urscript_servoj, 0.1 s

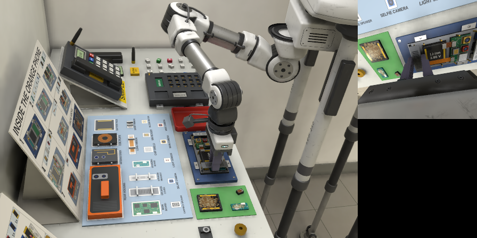R joints 4 108 -89 124 -74 81 106, 443 339 41, 0 0 -100, 22 -98 0, 21. Torso joints 580. Base. Camera 538 1168 777, 1 -81 -58, -100 -7 7
servoj([0.0756, 1.8872, -1.5533, 2.1659, -1.2993, 1.4074, 1.8502])
rq_move(207)
set_torso([0.580])
set_base([0.000, 0.000, 0.0000])

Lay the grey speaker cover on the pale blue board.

servoj([0.0798, 1.8977, -1.5325, 2.1623, -1.2799, 1.4194, 1.8461])
rq_move(225)
